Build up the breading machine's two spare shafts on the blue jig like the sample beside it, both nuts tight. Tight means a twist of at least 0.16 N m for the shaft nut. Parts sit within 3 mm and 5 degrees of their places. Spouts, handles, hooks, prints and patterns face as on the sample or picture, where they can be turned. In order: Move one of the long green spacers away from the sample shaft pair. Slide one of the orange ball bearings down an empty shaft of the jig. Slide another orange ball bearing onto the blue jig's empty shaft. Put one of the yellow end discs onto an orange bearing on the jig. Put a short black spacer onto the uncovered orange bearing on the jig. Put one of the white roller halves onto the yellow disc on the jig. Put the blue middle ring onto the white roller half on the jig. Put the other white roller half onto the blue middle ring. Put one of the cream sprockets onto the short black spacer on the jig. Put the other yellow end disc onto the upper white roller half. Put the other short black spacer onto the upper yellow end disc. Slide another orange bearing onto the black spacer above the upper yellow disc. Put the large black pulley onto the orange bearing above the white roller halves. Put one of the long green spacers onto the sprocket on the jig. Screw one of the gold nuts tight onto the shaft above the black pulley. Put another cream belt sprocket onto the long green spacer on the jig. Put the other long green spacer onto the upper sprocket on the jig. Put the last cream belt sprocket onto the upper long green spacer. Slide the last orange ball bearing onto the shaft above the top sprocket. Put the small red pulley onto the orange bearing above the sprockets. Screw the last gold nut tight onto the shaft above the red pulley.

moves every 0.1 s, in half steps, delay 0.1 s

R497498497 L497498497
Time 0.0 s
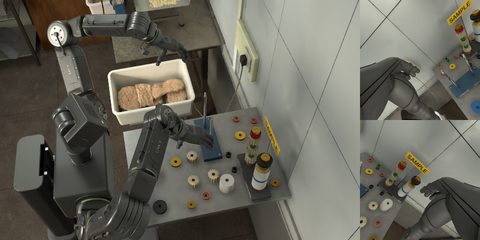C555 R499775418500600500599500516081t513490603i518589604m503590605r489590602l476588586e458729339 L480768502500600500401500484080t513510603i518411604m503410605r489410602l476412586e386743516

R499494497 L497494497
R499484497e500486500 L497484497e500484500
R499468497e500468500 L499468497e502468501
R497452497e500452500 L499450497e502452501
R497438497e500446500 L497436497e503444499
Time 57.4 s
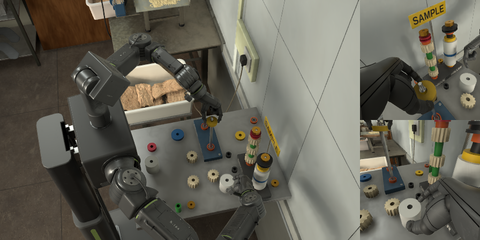C555 R534849419446577533552500586027t513512604i513566605m505537562r492534555l482532550e504789330 L517822472499591459400500501024t513488605i513440606m505462553r492464547l482465543e444795548

L496630500e481554488
L496634500e485552485
L498628499
L496620498
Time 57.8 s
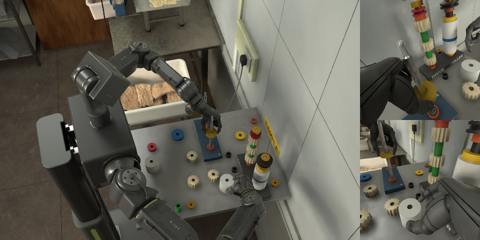C555 R534849419446577533552500586027t513512604i513566605m505537562r492534555l482532550e504789329 L517843472499591459400500501024t513488605i513440605m505462553r492464547l482465543e441804545

L496600498
L496580500
L497554501
L498534499
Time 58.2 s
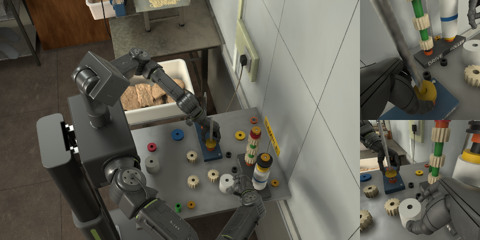C555 R534849419446577533552500586027t513512604i513566605m505537562r492534555l482532550e504789329 L517860472499591459400500502024t513488604i513440605m505462553r492464547l482465543e440810543

L498518499
hold
hold
hold
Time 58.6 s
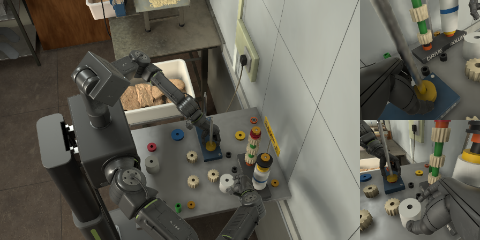C555 R534849419446577533552500586027t513512604i513566605m505537562r492534555l482532550e504789330 L517863472500591459400500501024t513488604i513440605m505462553r492464547l482465543e439811542

L498500499t501492499i501508498
L498498499t499500500i500501500
Lt500501500i500499500
L497494501t500501500i500499500
L494488508500494500500t500502500i500498500
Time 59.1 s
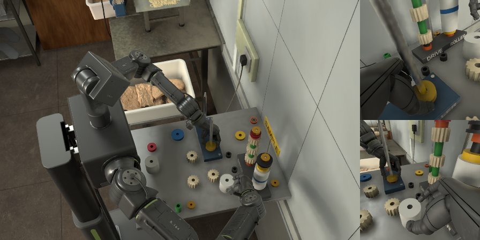C555 R534849419446577533552500586027t513512604i513566605m505537562r492534555l482532550e504789330 L517863472500591459400500501027t513490604i513438606m505462553r492464547l482465543e440811542

L491482516501488498500t500502500i500497500
L484480519502478496500t500507500i500490500m500501504r500500501l500501501
L475482518502468494500t500504500i500492500m500500505r500503503l500502504
L462484513502460494500t500501500m500500505r500502505l500501503
